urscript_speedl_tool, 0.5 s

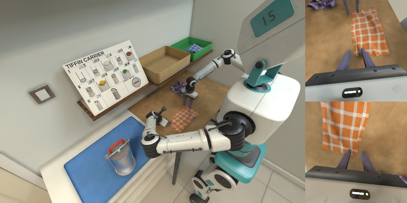R 260 885 870, 0 100 0, -71 0 70, 43. L 78 880 698, 46 76 46, 71 0 -71, 43. Base. Camera 900, -3 69 73, 100 5 0

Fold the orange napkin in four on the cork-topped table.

speedl(in_tool([0.001, 0.004, 0.007, 0.00, 0.00, 0.00]), a=5) # right
rq_move(170) # right
speedl(in_tool([-0.004, -0.010, 0.003, 0.00, 0.00, 0.00]), a=5) # left
rq_move(170) # left
set_base([0.000, 0.000, 0.000])
